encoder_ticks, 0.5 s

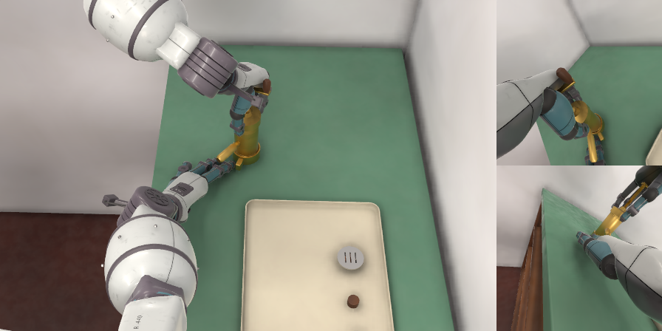R joints -41 140 58 121 33 -40 80, 709 -6 763, 15 12 -98, 81 55 19, 35, tips 73 128 92, 37 177 120, 6 190 126. L joints 152 22 -118 90 77 -82 106, 872 71 926, 0 1 -100, -78 -63 -1, 53, tips 21 -20 153, 30 -93 154, 6 -93 154. Torso joints 272. Base. Camera 488 -814 1937, 25 58 -77, 92 -39 1
1585,3638,2711,3423,2421,1596,2955,35,73,128,92,37,177,120,6,190,126,3772,2299,709,3074,2920,1116,3251,53,21,-20,153,30,-93,154,6,-93,154,272,0,0,2048

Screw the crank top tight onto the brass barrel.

1594,3646,2701,3416,2448,1605,2942,32,73,128,92,37,177,120,7,182,133,3746,2433,745,3132,2925,1450,2682,38,23,-48,147,29,-75,150,7,-83,151,272,0,0,2048
